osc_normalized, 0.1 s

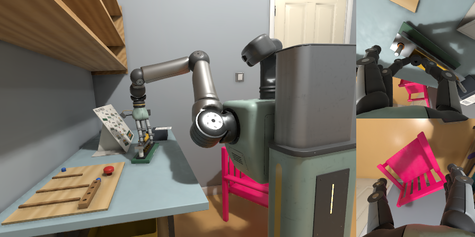R 485 -430 134, 0 0 -100, 0 100 0, 126, tips 0 -75 145, 23 74 147, 0 74 147, -23 74 147. L 417 444 120, 0 0 -100, 98 18 0, 21, tips 0 21 145, 23 -78 145, 0 -18 146, -23 -83 143. Base. Camera -491 492 338, 95 -26 -15, -27 -96 -6

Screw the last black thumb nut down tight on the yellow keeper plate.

[0.000, 0.000, 0.000, 0.000, 0.000, 0.000, -1.00, 0.000, 0.000, 0.000, 0.000, 0.000, 0.000, 0.000, 0.000, 0.000, 0.000, 0.000, 0.000, 0.000, 0.000, 0.000, 0.001, 0.001, 0.227, 0.64, 0.000, 0.000, 0.000, 0.000, 0.000, 0.000, 0.000, 0.000, 0.000, 0.000, 0.000, 0.000, 0.000, 0.000, 0.000]
